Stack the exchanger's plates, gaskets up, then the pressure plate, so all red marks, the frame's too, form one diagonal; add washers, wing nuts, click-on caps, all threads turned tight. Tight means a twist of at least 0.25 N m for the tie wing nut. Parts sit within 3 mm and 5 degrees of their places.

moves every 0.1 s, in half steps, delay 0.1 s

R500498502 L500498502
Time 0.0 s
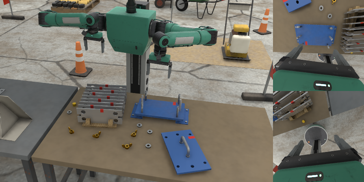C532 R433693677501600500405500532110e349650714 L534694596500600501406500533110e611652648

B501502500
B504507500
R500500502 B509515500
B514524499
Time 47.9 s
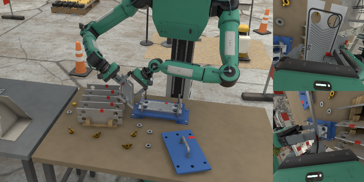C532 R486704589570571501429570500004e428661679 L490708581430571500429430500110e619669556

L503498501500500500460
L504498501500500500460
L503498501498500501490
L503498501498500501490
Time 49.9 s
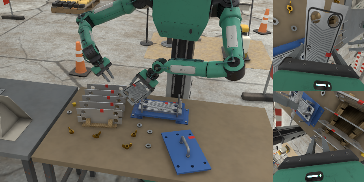C532 R464709611542589516432543440022e420646690 L507714588449585516433449554099e620652545

R446558588469424534500 L584528530469574472500
R447556586469426534500 L584526528469574472500
R451550578471432531500 L587526525469576472500
R459540565476442527500 L585524526470576474500e446448495
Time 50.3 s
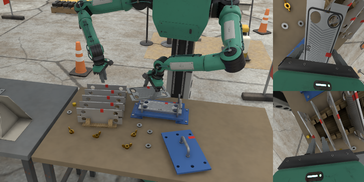C532 R452722629512599510469513406022e417629702 L524721594476596517466476591099e614638540

R474526543483460518500 L579524521470570474500
R489512523491478510500 L570520518473564477500
R497504510 L551514512482546483500
L530506509489526491500
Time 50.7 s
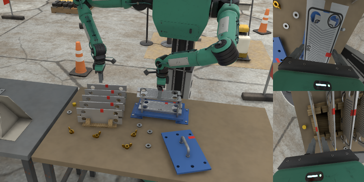C532 R446727637500600500494500400022e416617705 L539725598497600504512497599099e604630539

R503498501501500502500 L516502505494510496500
hold
hold
hold
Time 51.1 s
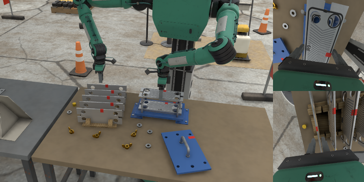C532 R446727637499600500494500400022e416617705 L541726598500600500519500598099e601628540

R503508501 L503508501
R503522501 L504518501
R503540501 L504524501
R502552499 L503524501
R502546499 L503526501
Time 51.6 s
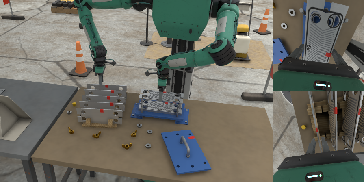C532 R446732637499600501494501400022e417621705 L542730598500600500519500598099e601631540

R503532501500502500478 L503530501
R503516501 L503540501e491522510
L503550501
R503500501498500501500 L503552501
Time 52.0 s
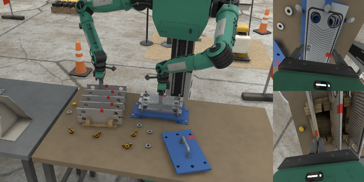C532 R446739637500600501493501400005e418629705 L542737598500600500519500598099e600635542

L503544501
L503528501
R503496501 L503514501
R503478501
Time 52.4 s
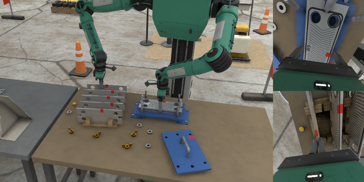C532 R446739637500600501493500400005e418628705 L542746598500600500519500598099e600641544

R503452501 L503498501500500500511
R504420499
R504396499
R507392496501504497500
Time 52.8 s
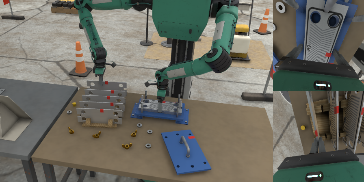C532 R446731637499600500493500400005e416620705 L541747598500600500519500598110e600642544

R515402488506512494500 L503496501
R532428470514530487500 L503480501
R548454450520548478500 L501458502
R563476432524562473500 L498430501501498502500e501456485
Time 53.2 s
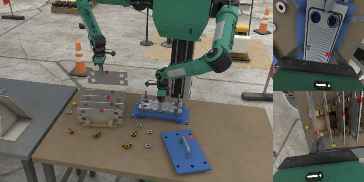C532 R449711634504600505483505402005e415609704 L542745598500600500519500598110e600641544

R570484421529570467500e517652452 L495412498503492503500e507442478
R573488418531572466500 L483412493509476508500
R576486415529572467500 L469426490517458513500
R576486415529572469500 L453442486524442519500
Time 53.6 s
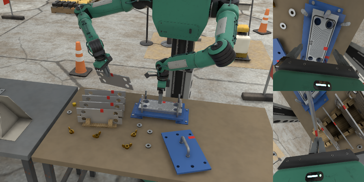C532 R462708618531594516443532424005e418637696 L539729597497600503511497599110e603631540

R576484413529574469500 L441450482530432526500
R572486414529572469500 L436456480531428528500e561534500
R567486418528568469500 L433456478531424528500e554538505
R550488436521552476500 L433456478530426526500
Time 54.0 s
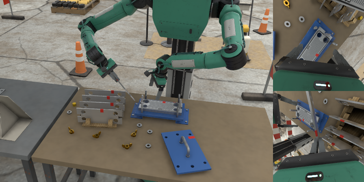C532 R478705599558580512425559471005e425656684 L527718593477596516467476591110e616635538

R534490457513536483500 L433454477531426528500
R520494478506520492500 L434452474531424528500
L436452473531424528500
L437454471531426528500e517572537
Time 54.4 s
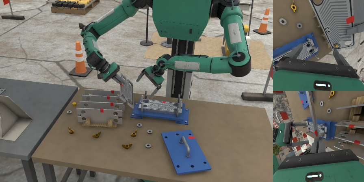C532 R486704589570571502429570500005e428663679 L513709588450585517433450555110e624646542

L442456471528430526500e507572540
L454466478522446520500
R502498499499500498500 L470476485515462514500
L487486492507480508500
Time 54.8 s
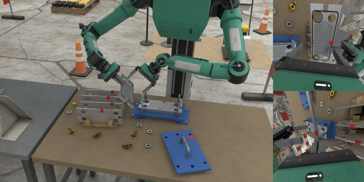C532 R486704589570571502429570500005e429663679 L500700582432573504427432507110e626660549

R503496501
L503498501
hold
hold
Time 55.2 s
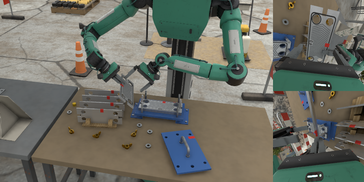C532 R486704589570571502429571500005e429663679 L498699581429571500429429499110e626664552

hold
L496504501
L488512502
L477524501
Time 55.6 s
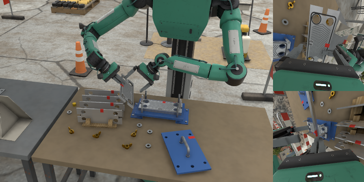C532 R486704589570571502429570500005e429663679 L497700581429571500429429499110e626664552

L469532502
L470532500
L477524500500500500500e474500505
L487512500e483496500
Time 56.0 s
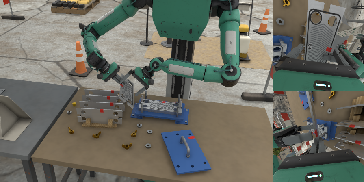C532 R486704589570571502429570500005e429663679 L491706581429571500429429499110e620667555

L496504501500500500460
L503500501500500500460
L503496501500500500460
L503498501500500500490
